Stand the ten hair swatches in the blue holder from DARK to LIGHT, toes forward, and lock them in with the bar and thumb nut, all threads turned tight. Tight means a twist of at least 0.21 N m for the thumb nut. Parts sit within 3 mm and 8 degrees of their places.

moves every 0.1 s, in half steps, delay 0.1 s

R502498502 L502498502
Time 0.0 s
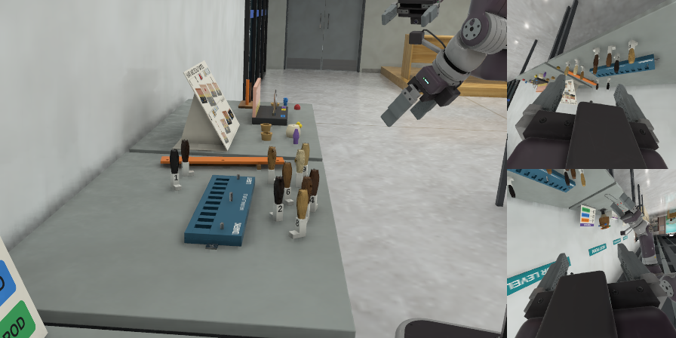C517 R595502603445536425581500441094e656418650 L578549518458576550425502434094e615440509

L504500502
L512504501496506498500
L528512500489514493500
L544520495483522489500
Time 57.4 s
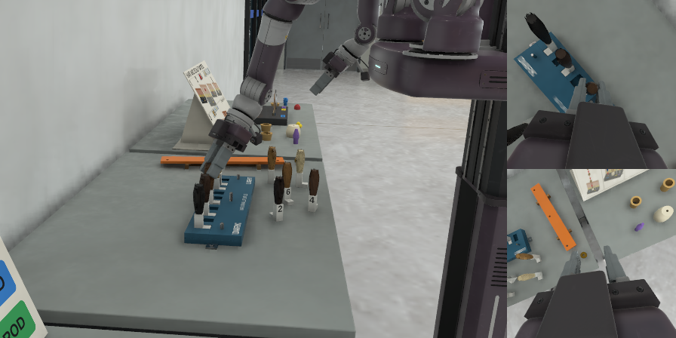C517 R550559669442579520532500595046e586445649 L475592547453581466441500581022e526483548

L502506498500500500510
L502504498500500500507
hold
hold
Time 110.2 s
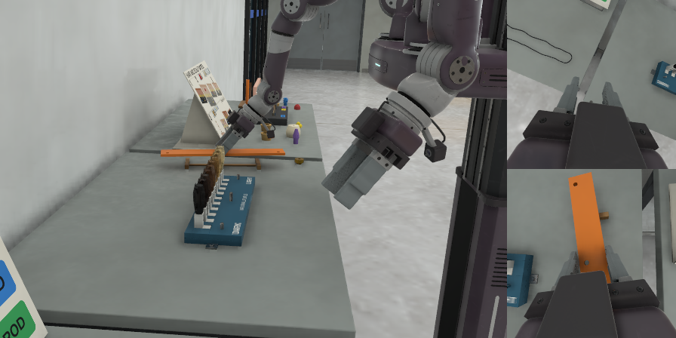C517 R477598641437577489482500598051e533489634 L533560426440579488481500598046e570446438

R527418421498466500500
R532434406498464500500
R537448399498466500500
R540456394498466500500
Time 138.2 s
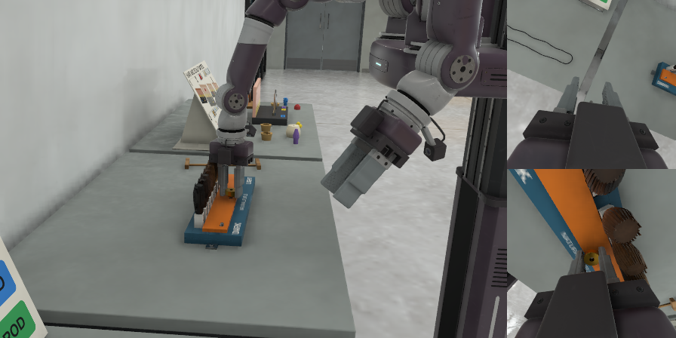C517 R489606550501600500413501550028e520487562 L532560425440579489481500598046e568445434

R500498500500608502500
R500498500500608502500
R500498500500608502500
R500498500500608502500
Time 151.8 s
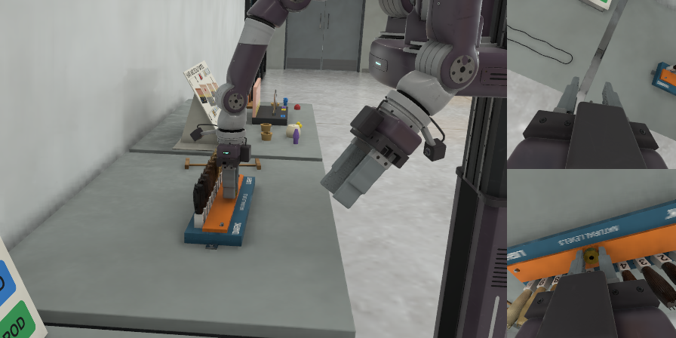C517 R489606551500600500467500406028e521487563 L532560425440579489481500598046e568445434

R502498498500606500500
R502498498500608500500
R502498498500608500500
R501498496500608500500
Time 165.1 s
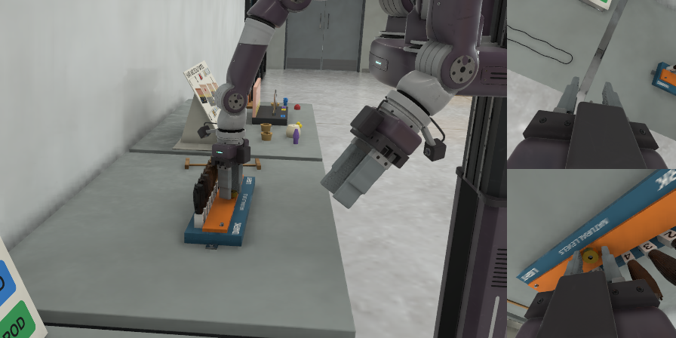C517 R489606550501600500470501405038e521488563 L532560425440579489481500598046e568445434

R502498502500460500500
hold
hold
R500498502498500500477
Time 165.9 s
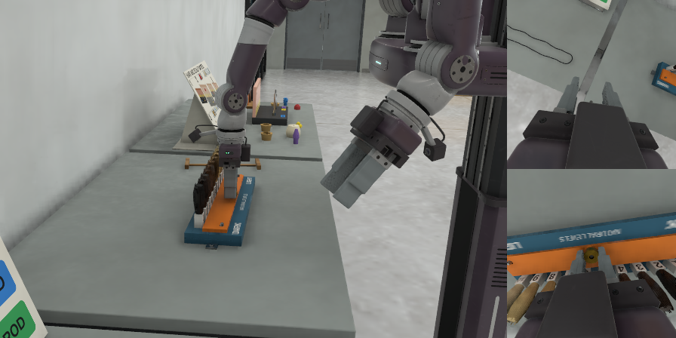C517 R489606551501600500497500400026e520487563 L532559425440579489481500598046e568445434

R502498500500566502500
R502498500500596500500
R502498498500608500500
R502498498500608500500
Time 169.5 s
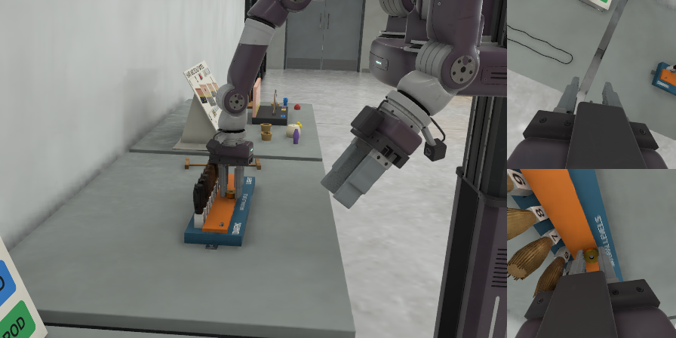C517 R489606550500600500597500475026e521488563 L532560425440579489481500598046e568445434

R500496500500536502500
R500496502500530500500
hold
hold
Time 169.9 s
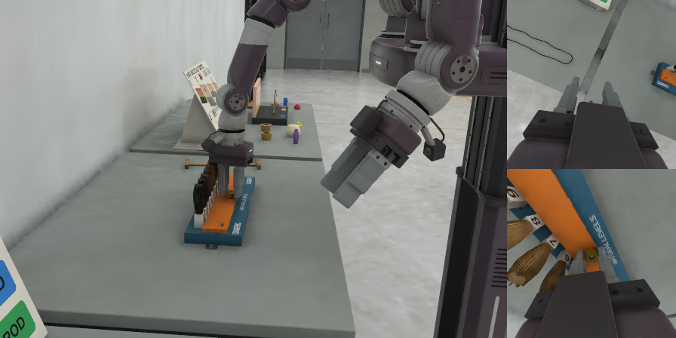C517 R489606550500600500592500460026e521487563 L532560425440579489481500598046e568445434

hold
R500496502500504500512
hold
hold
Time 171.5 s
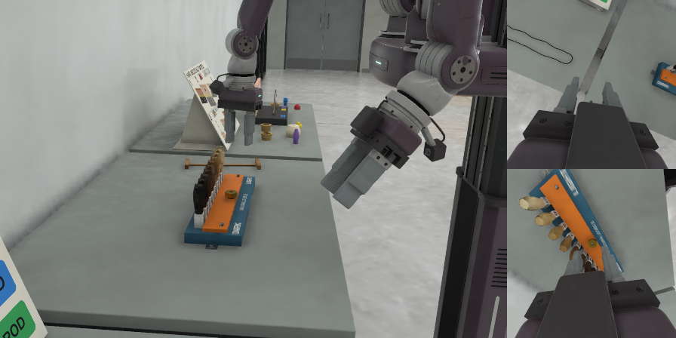C517 R496572562499600500591500458038e527453571 L532560425440579489481500598046e568445434

R547454584
R552464588
R552470589
R549476584e515464554 Le500500502
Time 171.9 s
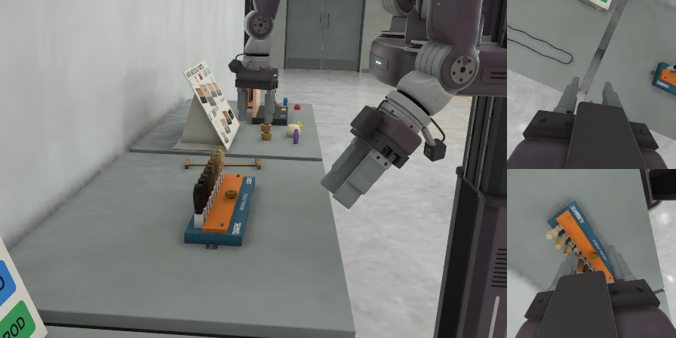C517 R505564580500600500591500458060e532442583 L532560425440579489481500598046e568445434

R533486555e507478533 Le501500504
hold
hold
R502500500500500500500
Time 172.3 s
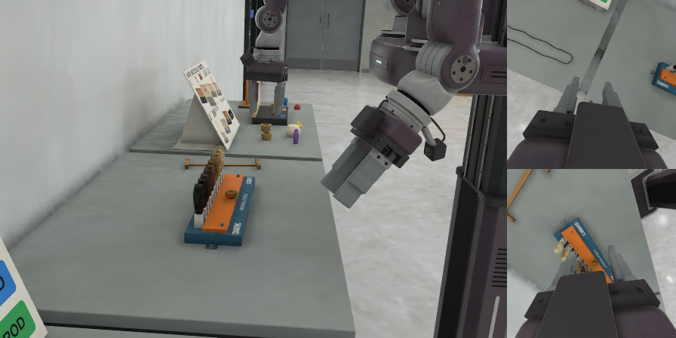C517 R509562586500600500591500458060e533439588 L532560425440579489481500598046e568445434

R502498502
hold
hold
hold
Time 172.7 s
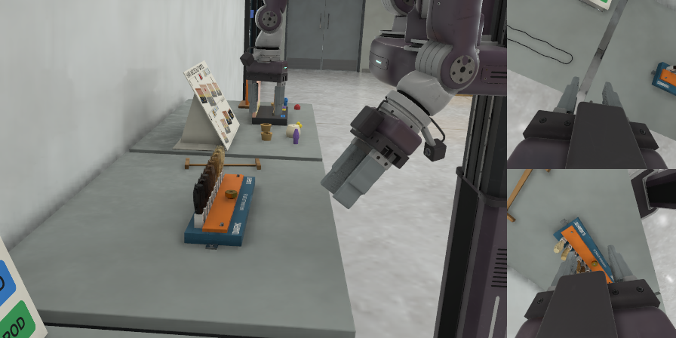C517 R509562586500600500591500458060e533439588 L532560425440579489481500598046e568445434

hold
hold
hold
hold
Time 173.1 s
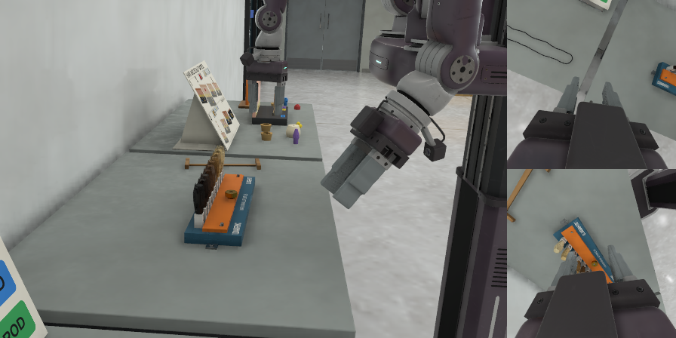C517 R509562586500600500591500458060e533439588 L532560425440579489481500598046e568445434

hold
hold
hold
hold
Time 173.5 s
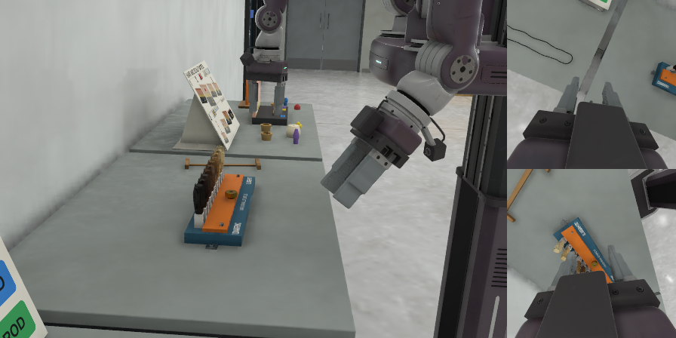C517 R509562586500600500591500458060e533439588 L532560425440579489481500598046e568445434

hold
hold
hold
hold
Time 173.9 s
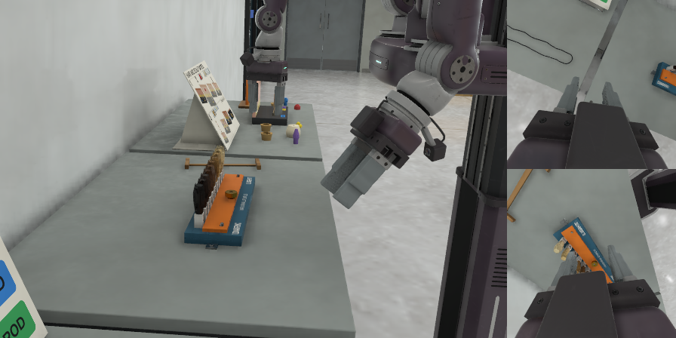C517 R509562586500600500591500458060e533439588 L532560425440579489481500598046e568445434

done
